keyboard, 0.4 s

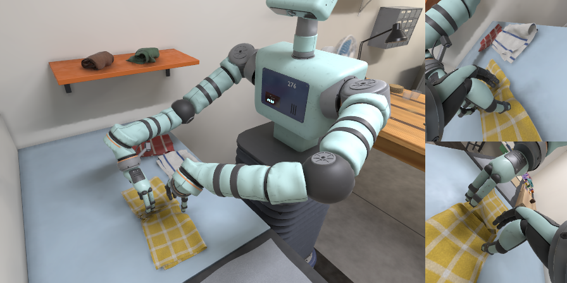R -179 566 543, 1 100 0, 58 -1 -81, 47, tips 12 10 105, 18 69 106, 3 69 106. L -83 563 547, -1 100 2, 59 2 -81, 48, tips 12 -9 105, 18 -69 105, 3 -69 105. Base. Camera 1414, 2 53 85, 100 -3 0

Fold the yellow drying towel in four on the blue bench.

R> a7 r11 w10 z13 thumb 0 -5 0 index 0 5 0 middle 0 5 0 L> d8 r12 s11 z12 thumb 0 4 0 index 0 -4 0 middle 0 -5 0
